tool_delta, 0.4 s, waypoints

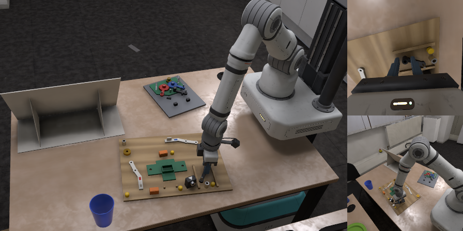R 191 1046 864, 0 100 0, 3 0 -100, 30. Base. Camera 1076, 4 67 74, 100 -6 0

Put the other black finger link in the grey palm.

R500500501500500500470 B500500500
